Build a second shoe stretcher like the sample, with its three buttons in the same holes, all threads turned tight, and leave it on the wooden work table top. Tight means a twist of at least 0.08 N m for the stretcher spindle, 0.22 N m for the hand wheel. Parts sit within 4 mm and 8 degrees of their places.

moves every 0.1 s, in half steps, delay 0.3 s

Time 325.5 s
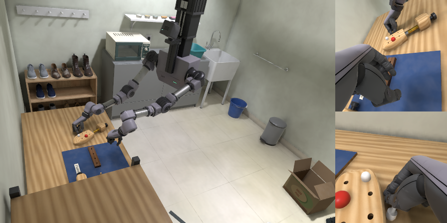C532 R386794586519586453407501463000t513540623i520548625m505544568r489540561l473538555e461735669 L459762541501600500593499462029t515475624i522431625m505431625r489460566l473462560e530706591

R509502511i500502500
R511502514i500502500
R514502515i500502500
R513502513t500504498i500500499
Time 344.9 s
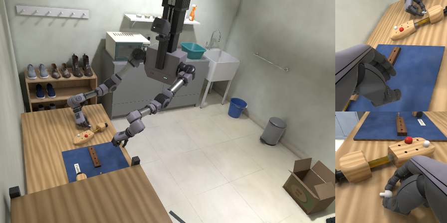C532 R396795615549585522521513403005t515532624i522559625m505544565r488541557l473539553e422734682 L469762538501600500599499483029t515475624i522431625m505431625r489460566l473462560e526706602

R499478503 L519502542501512502500
R500470500498498501500 L518502538501512502500
R503456492489494505500 L510500522
R505448487479488512500
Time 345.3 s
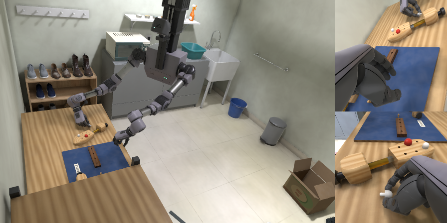C532 R396792616548585522521513403005t515532624i522559625m505545563r488543556l472539551e421735684 L471762543500600500598500479029t515475624i522431625m505431625r489460566l473462560e528717608

R506460484471480518500
R508476479462476522500
R509488476458474524500
R509488476457474526500
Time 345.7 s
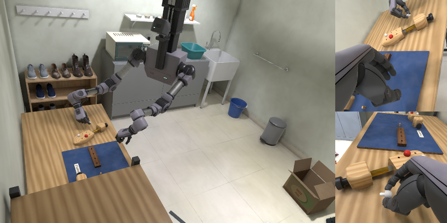C532 R396783613541590516527504404005t515532624i522559625m505545563r488543555l472540551e421737689 L473762547500600500597500474029t515475624i522431625m505431625r489460566l473462560e528720610

R507488477459474526500
R506490480458474524500
R505490478458474524500
R505490478459474526500
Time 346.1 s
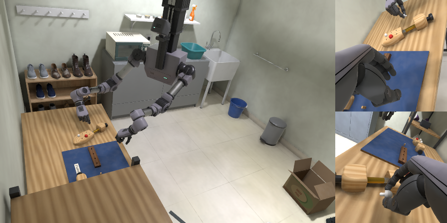C532 R397780607522597492547483414005t515532624i522559625m505545563r488543555l472540551e422739694 L473762547500600500597500475029t515475624i522431625m505431625r489460566l473462560e528720610

R505492478459474526500
R505492478456474525500
R505492478456474525500
R503492479459474526500
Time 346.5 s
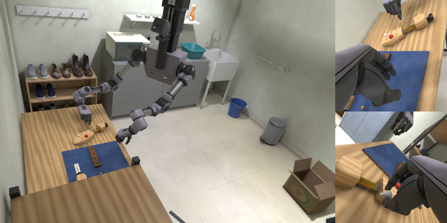C532 R398777601508593465568469433005t515532624i522559625m505545563r488543555l472540551e423741698 L473762547500600500597500475029t515475624i522431625m505431625r489460566l473462560e528720610

R503492479459472526500
R503494477459474526500
R504496476456474525500
R504500476460474523500
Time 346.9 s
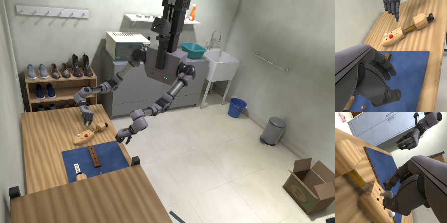C532 R399775595501578438585467459005t515532624i522559625m505545563r488543555l472540551e422740698 L473762547500600500597500475029t515475624i522431625m505431625r489460566l473462560e528720610

R501524484473482517500
R500548491486492509500
R502538499t503508498
R500514500499498503500
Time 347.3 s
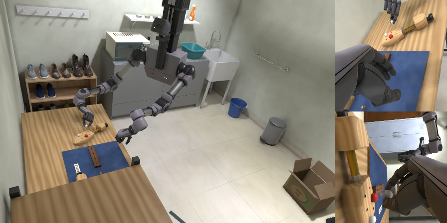C532 R400774590503557418596474486005t515532624i522559625m505545563r488543555l472540551e422739693 L473762547500600500597500475029t515475624i522431625m505431625r489460566l473462560e528720610

R498502501
hold
hold
R500504500
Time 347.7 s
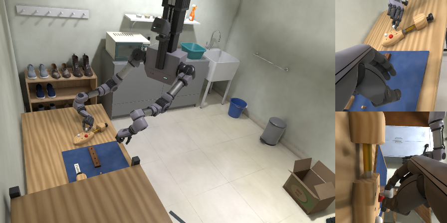C532 R400780589503553415597477489005t516531624i522559625m505545563r488543555l472540551e422738691 L473762547500600500597500475029t515475624i522431625m505431625r489460566l473462560e528720610

R500510500
R500510500
R500508500
hold
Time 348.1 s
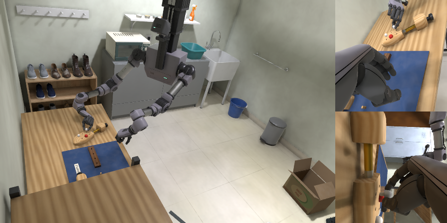C532 R400781589503553415597477489005t516531624i522559625m505545563r488543555l472540551e423739690 L473762547500600500597500475029t515475624i522431625m505431625r489460566l473462560e528720610

R500504500
R500506500
R500506500
R500504500
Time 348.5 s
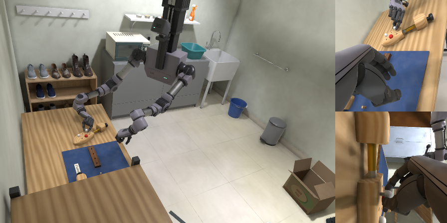C532 R400783589503553415597477489005t516531624i522559625m505545563r488543555l472540551e423738690 L473762547500600500597500475029t515475624i522431625m505431625r489460566l473462560e528720610

R500504500
hold
hold
hold
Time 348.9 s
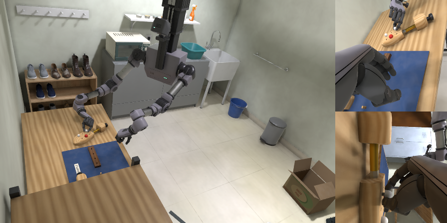C532 R400784589503553416597477489005t516531624i522559625m505545563r488543555l472540551e423738689 L473762547500600500597500475029t515475624i522431625m505431625r489460566l473462560e528720610

Rt501504499i500496499
Rt499500500i500499500
Rt500499500i500501500
hold
Rt501499500i500501500
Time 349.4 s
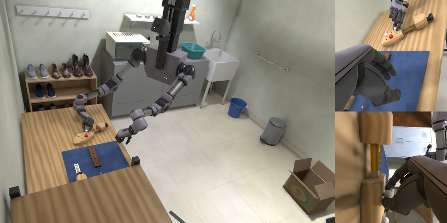C532 R400784589503553416597477489006t516531624i522560626m505545563r488543555l472540551e423738689 L473762547500600500597500475029t515475624i522431625m505431625r489460566l473462560e528720610

Rt500499500i500501500
Rt500495500i500505500m500500501
Rt500493500i501506500m500499505r500498504l500499504
Rm500498507r500499505l501498505
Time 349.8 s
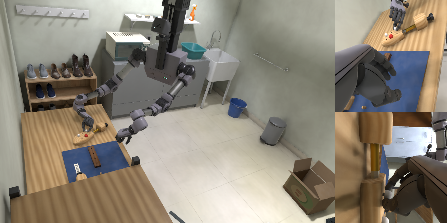C532 R400784589503553416597477489008t515530624i522561626m505545563r488543555l472540551e423738689 L473762547500600500597500475029t515475624i522431625m505431625r489460566l473462560e528720610

Rt500495500i500503500m500498508r500499505l501498507
R500502500m500500506r500499506
Rm500501504l500500503
Rt500501500r500499504
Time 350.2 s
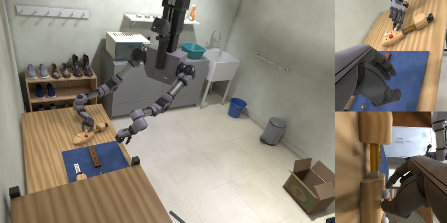C532 R400784589503553415597477489015t515524624i522567626m505543568r488542559l473538555e423738689 L473762547500600500597500475029t515475624i522431625m505431625r489460566l473462560e528720610

Rt500502500r500499502l500500501
Rm500500501
hold
hold
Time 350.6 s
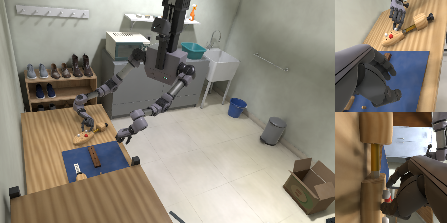C532 R400784589503553416597477489017t515524624i522568626m505544574r489540566l473538559e423738689 L473762547500600500597500475029t515475624i522431625m505431625r489460566l473462560e528720610

R498476521t500496500i500504500
R496452544t500492500i501508500
R495436562t500490500i501510500
R498426563t500494500
R499420560
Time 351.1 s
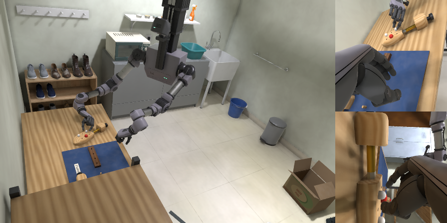C532 R399779593503554416597477489022t515520624i523571626m505544574r489540566l473538559e422739697 L473762547500600500597500475029t515475624i522431625m505431625r489460566l473462560e528720610

R497422556
R499428551499500498500
R499442540
R499470522
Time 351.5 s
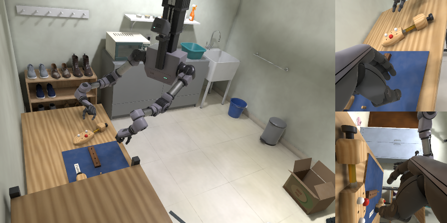C532 R399762607503554416597477489031t515514624i523578626m505544574r489540566l473538559e414735717 L473762547500600500597500475029t515475624i522431625m505431625r489460566l473462560e528720610

hold
hold
hold
hold
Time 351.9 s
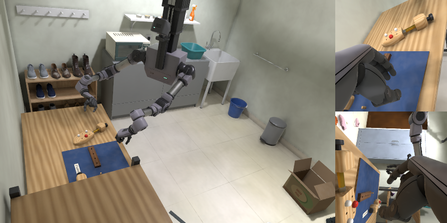C532 R399754612503554416597477489032t515514624i523578626m505544574r489540566l473538559e409728726 L473762547500600500597500475029t515475624i522431625m505431625r489460566l473462560e528720610

hold
hold
hold
hold
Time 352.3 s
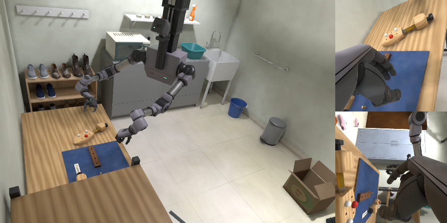C532 R399754612503553416597476489032t515514624i523578626m505544574r489540566l473538559e409729725 L473762547500600500597500475029t515475624i522431625m505431625r489460566l473462560e528720610

hold
hold
hold
hold
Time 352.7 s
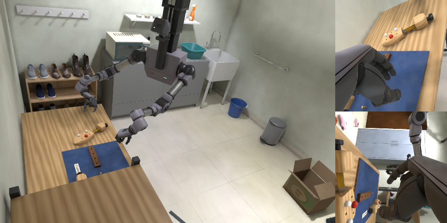C532 R399754612503553416597477489032t515514624i523578626m505544574r489540566l473538559e409729725 L473762547500600500597500475029t515475624i522431625m505431625r489460566l473462560e528720610

done
